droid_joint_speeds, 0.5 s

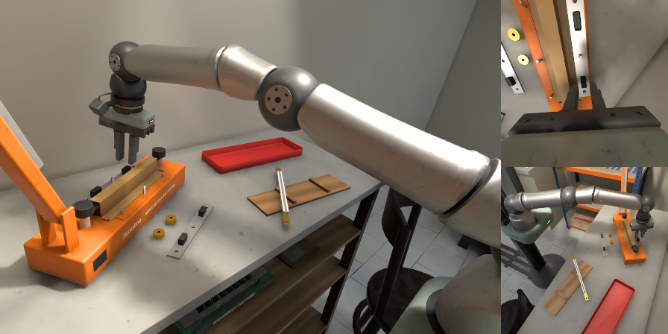R joints -12 71 10 27 -8 78 -105, 768 186 112, 7 4 -100, 85 52 8, 22. Torso joints 545. Base. Camera 107 484 465, 59 -67 -45, -70 -71 13

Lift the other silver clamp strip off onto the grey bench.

[0.01, 0.03, 0.00, 0.10, 0.00, -0.12, 0.01, 0.80, 0.000, 0.000, 0.000, 0.000]
